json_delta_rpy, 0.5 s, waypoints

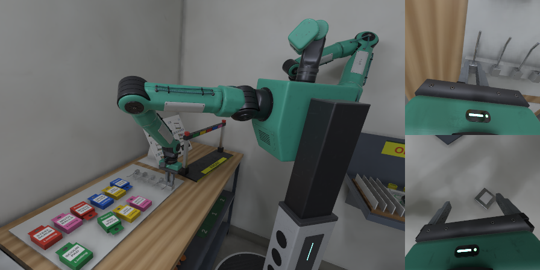R 362 -284 552, 25 -78 -57, 25 63 -74, 110. L 264 502 46, 0 0 -100, 63 78 0, 17. Base. Camera -608 605 608, 91 -27 -31, -25 -96 9

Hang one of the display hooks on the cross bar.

{"right": {"position": {"x": -0.1, "y": -0.1, "z": 0.0}, "rotation": {"roll": 0.0, "pitch": -0.1, "yaw": 0.0}}, "left": {"position": {"x": 7.7, "y": -14.7, "z": 105.0}, "rotation": {"roll": 0.0, "pitch": 0.0, "yaw": 6.7}, "grip": 0.00}}
